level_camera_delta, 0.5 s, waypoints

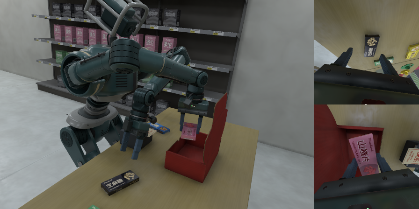R 164 374 776, 0 100 -1, -98 0 21, 54. L -65 439 681, -18 92 -34, 55 -19 -81, 80. Base. Camera 534, 3 34 94, 100 -9 0

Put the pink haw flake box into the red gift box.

R536534524500531499498 L493521453504486527500 B500500500
